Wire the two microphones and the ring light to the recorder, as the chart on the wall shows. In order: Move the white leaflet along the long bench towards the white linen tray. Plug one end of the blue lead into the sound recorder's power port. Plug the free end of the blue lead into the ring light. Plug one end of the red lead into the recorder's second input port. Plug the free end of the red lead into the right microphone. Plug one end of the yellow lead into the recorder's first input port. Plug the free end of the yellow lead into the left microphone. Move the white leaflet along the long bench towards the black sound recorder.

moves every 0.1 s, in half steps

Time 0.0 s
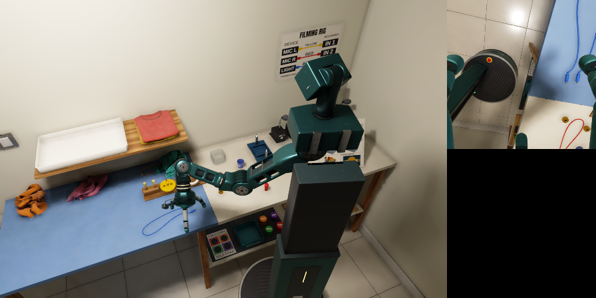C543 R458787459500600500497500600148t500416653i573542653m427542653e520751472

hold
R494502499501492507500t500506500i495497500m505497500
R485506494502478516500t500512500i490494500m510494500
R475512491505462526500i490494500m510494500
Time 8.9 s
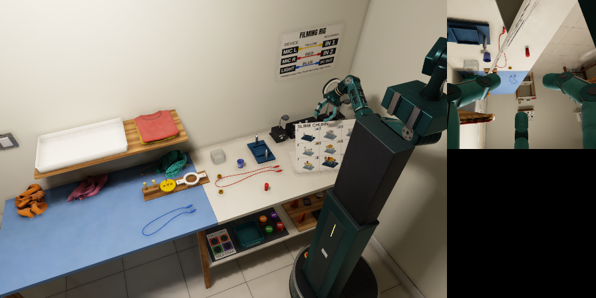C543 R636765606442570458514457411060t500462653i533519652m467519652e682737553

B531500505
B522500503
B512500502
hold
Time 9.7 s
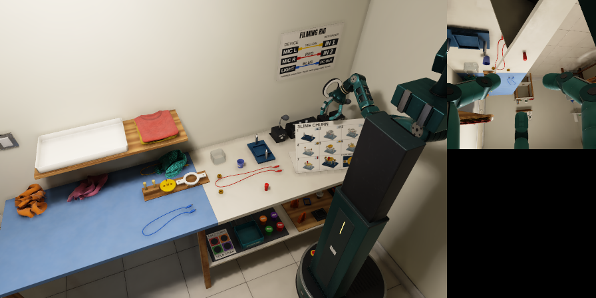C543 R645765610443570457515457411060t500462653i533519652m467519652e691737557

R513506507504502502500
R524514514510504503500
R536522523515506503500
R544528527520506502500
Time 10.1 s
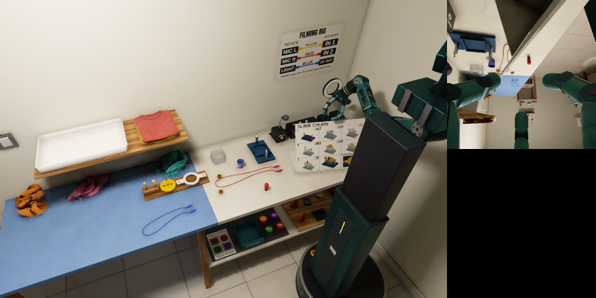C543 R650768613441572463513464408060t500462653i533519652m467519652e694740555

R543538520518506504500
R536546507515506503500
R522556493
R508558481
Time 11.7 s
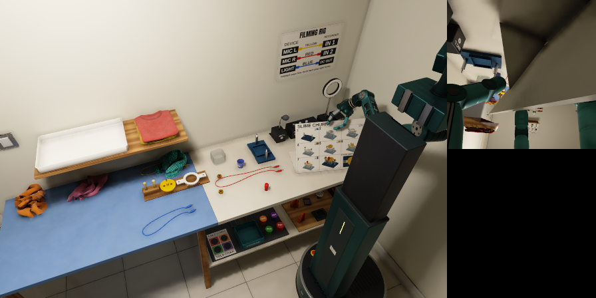C543 R658785612438574473510474404046t500470652i528516652m473516652e698752546

Rt500504500i496498500m504498500
Rt500504500i496498500m504498500
Rt500504500i496498500m504498500
Rt500504500i496498500m504498500
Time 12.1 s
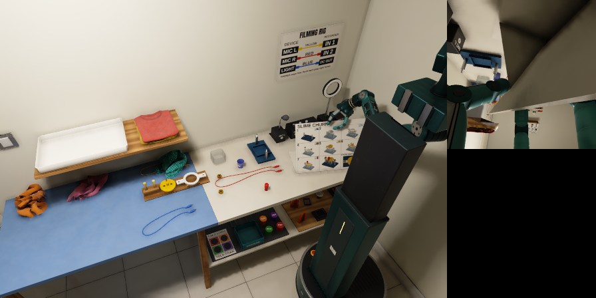C543 R658785612438574473510474404037t500475652i525514653m477513652e698752546

Rt500504500i495497500m504498500
Rt500504500i495497500m504498500
Rt500504500i495497499m504498500
Rt500504500i495497499m504498500
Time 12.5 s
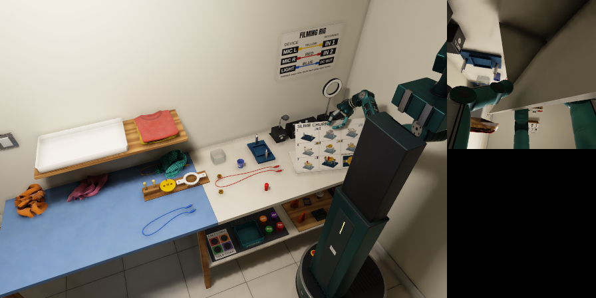C543 R658785612438574473510474404028t500480652i521512653m481511652e698752546

Rt500504500i495497499m504498500
Rt500504500i495497500m504498500
Rt500504500m504498500
Rt500504500i495497500m504498500
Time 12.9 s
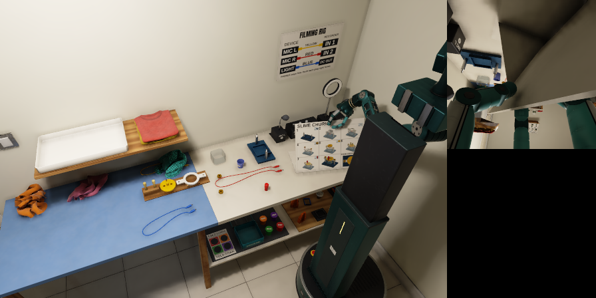C543 R658785612438574473510474404018t500485652i517510653m485509652e698752546

Rt500504500i495497499m504498500
Rt500504500i494497499m504498500
Rt500504500i495497499m504498500
Rt500499500i495497500m504498500
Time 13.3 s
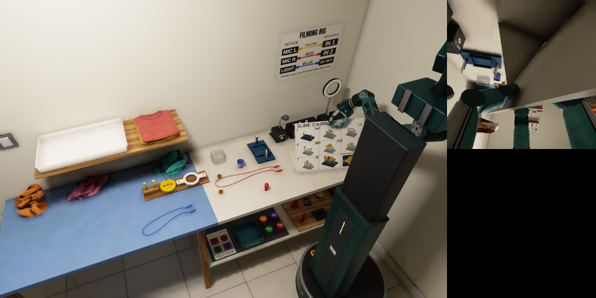C543 R658785612438574473510474404010t500488653i513508653m489506652e698752546

Rt500499500i494497499m504498500
Ri494496499m504497500
Ri493496499m504497500
hold
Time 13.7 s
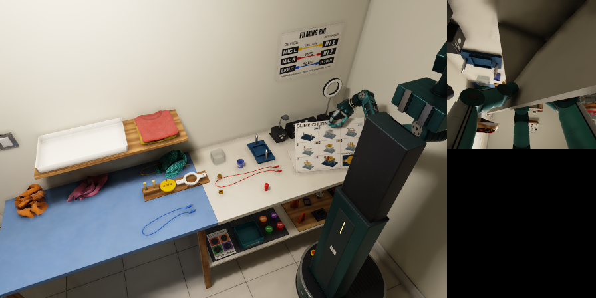C543 R658785612438574473510474404005t500486653i510506654m494504653e698751546

Rt500506498i493496496m505497497
Rt500515492i482490487m517490488
Rt500524485i472484476m526485477
Rt500526483i469482473m528484474
Rm528484475
hold
R502498499
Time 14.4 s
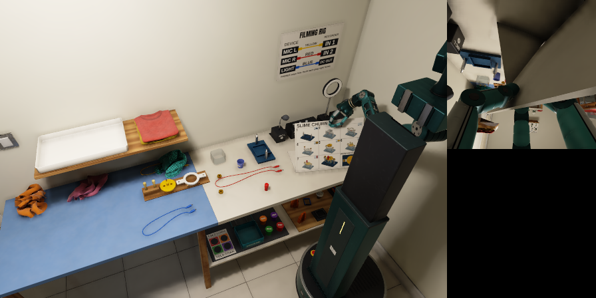C543 R658785612438574473510473404000t500488652i507504652m497502651e698751546

R503494490503500500500
R503490478
R504482464
R506476452
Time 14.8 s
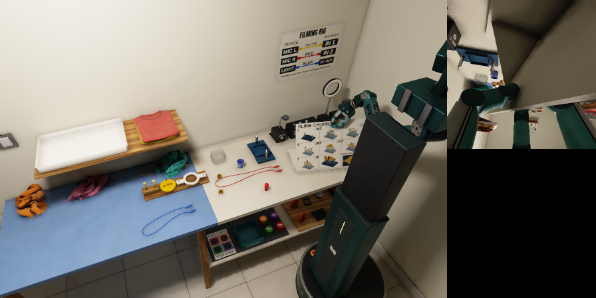C543 R659782606438574474510474404000t500488652i506504652m496502651e699755543

R504470446500498500500
R499462447500496500500
R493450449500490500500t500524485
R488438449498484501500
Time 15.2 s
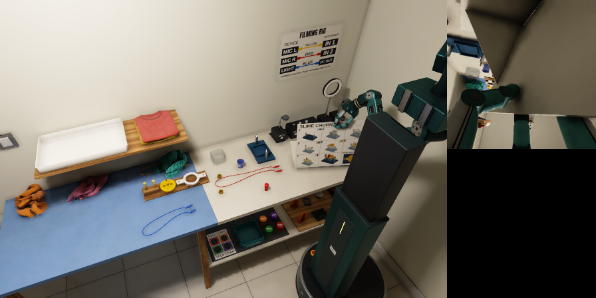C543 R658773594440574471515475404000t500489651i506504652m496502651e699759537

R481430446498480501500
R477424444498476501500
R466428443498476501500
R453436443500478500500
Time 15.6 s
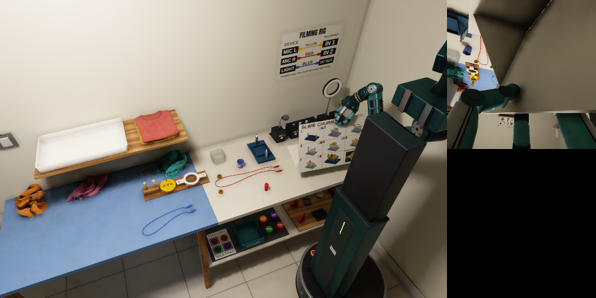C543 R652758582445574462530475408000t500489651i506504652m496502651e696757540

R434454448498486501500
R420474453
R411488458
R409494462
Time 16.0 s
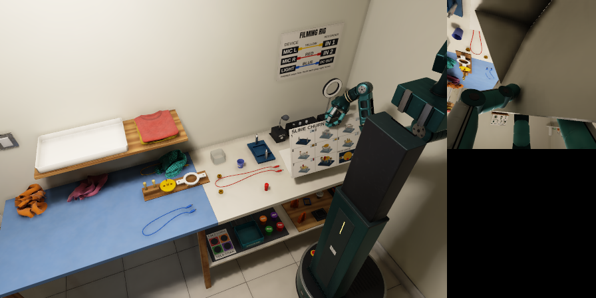C543 R637753573446574459534474409000t500489652i506504652m496502651e686756539

R409494462500500500500
R410496463
R410496463
R410496463
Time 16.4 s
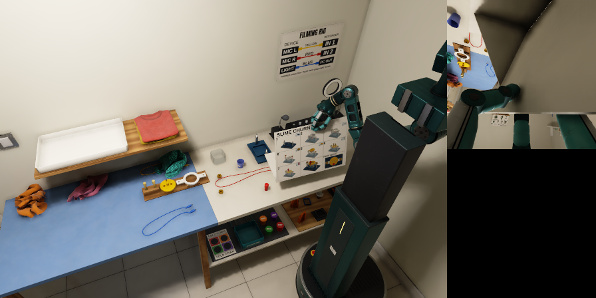C543 R617753564447574459534474410000t500489652i506504652m496502651e674756535

R409496462
R412496462
R423496466
R435496472
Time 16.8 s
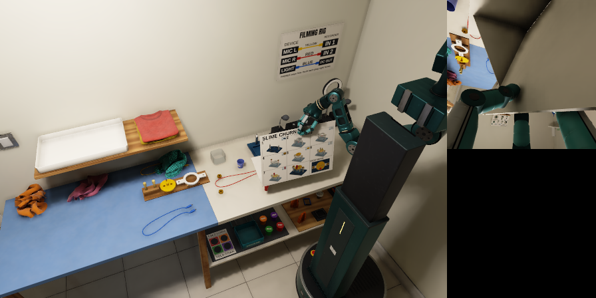C543 R596752556447574459534474410000t500489652i506504652m496502651e663754530

R450498478
R463496486
R481496492
R496498498
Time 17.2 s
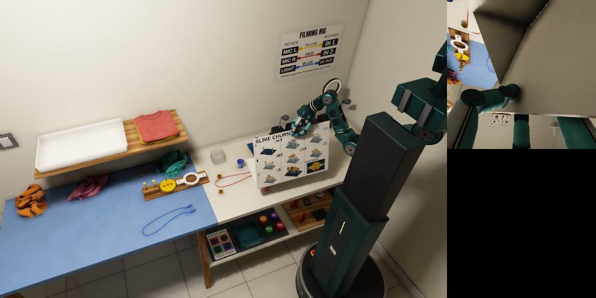C543 R589752553447574459534474409000t500489652i506504652m496502651e658752528

hold
hold
hold
hold
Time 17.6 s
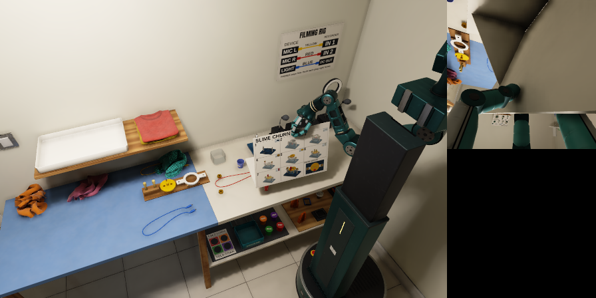C543 R589752553446574459534474409000t500489652i506504652m496502651e658752528

B498500500
B494500500
B490500500
B486500500
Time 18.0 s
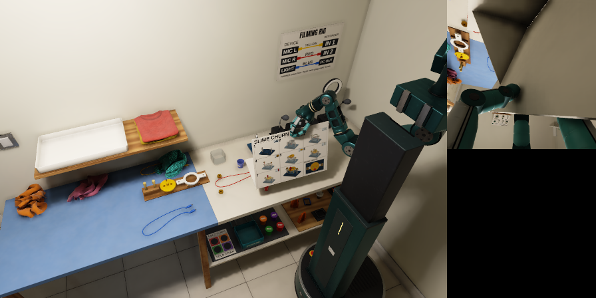C543 R586752552446574459534474409000t500489651i506504652m496502651e656752527

B481500500
B477500500
B474500500
B470500500
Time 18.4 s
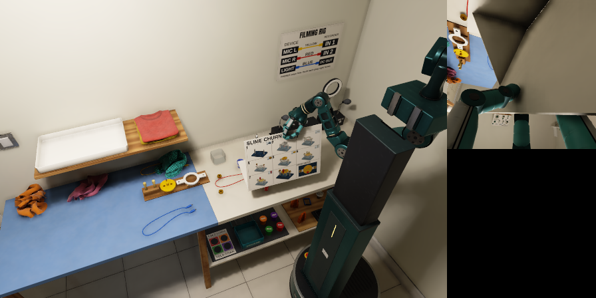C543 R576752548446574459534474409000t500489652i506504652m496502651e647752524

B466500500
B462500501
B458500501
B455500500
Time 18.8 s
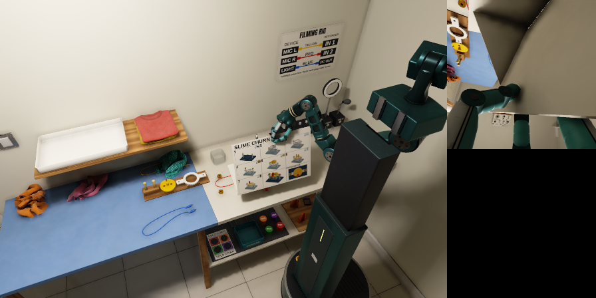C543 R560752542447574459534474410000t500489652i506504652m496502651e631752518

B452500500
B448500500
B446500501
B443500501
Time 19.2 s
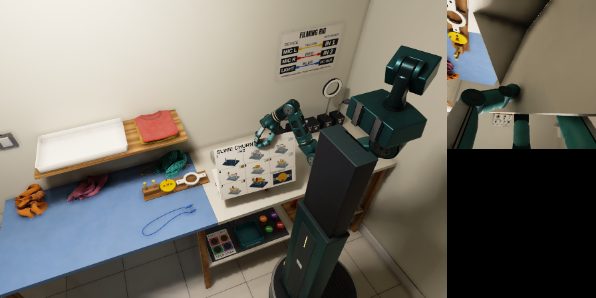C543 R538752534447574459534474410000t500489652i506504652m496502651e610752510

B441500501
B438500500
B435500500
B433500500
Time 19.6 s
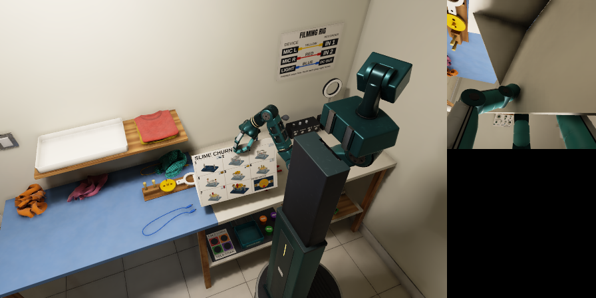C543 R515752525447574459534474410000t500489652i506504652m496502651e585752500

B432500501
B431500501
B429500501
B428500501
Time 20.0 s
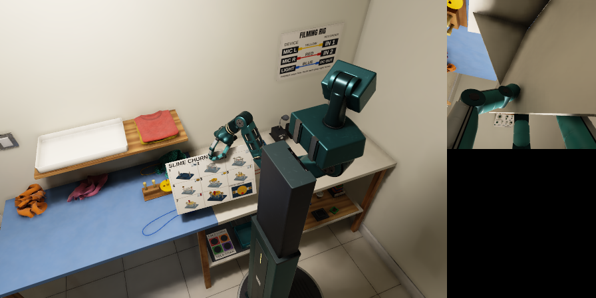C543 R486752514447574459534474410000t500489652i506504652m496502651e556752489

B427500500
B426500500
B426500501
B425500501
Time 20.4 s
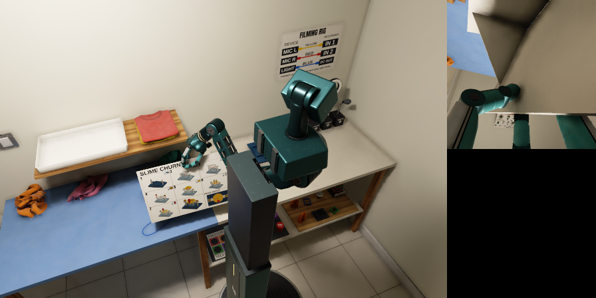C543 R451752501447574459534474410000t500489652i506504652m496502651e525752478

B426500501
B426500501
B426500501
B427500500
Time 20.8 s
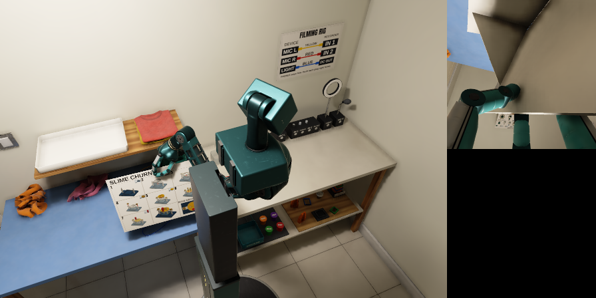C543 R421752489447574459535474410000t500489652i506504652m496502651e494752466

B428500500
B429500500
B430500501
B433500501
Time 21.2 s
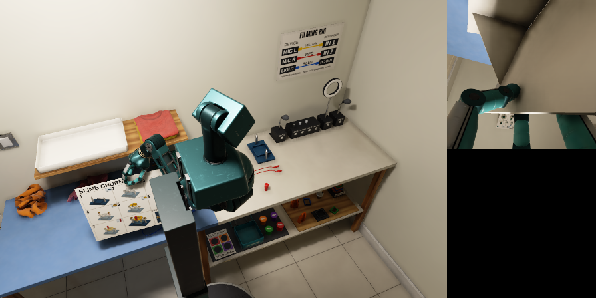C543 R391752477447574458535474410000t500489652i506504652m496502651e464752455

B435500501
B437500500
B438500500
B441500500
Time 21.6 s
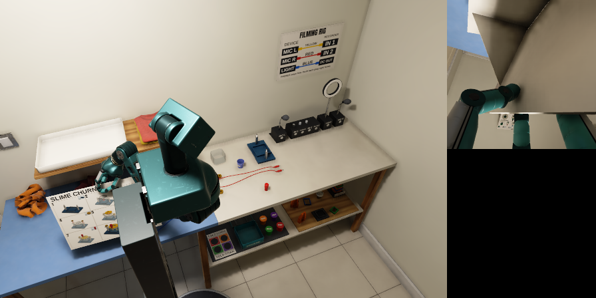C543 R365752467447574458535474410000t500489652i506504652m496502651e438752444

B444500501
B446500501
B449500501
B453500500
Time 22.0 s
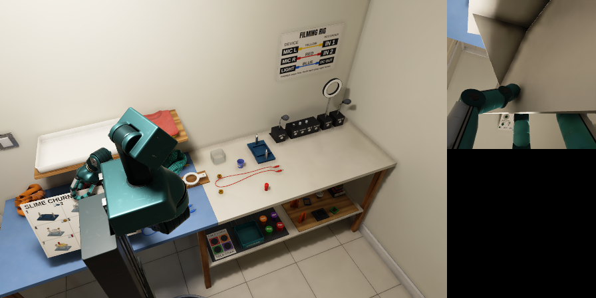C543 R345752460447574458535474410000t500489652i506504652m496502651e415752436

B456500500
B460500500
B463500500
B467500500
